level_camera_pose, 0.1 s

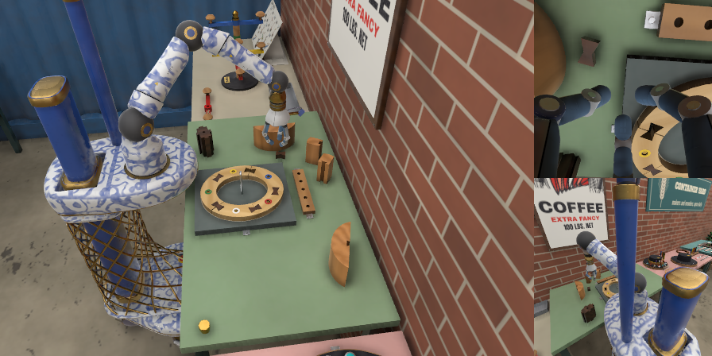R 27 937 1263, 0 100 0, -32 0 -95, 28, tips 0 -22 147, 19 11 147, -19 11 147. Base. Camera 1068, -1 67 74, 100 2 0
R507734566500600500468500405028t500500500i500500500m500500500 B500500500

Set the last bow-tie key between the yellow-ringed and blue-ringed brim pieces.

R507734577500600500441500419028
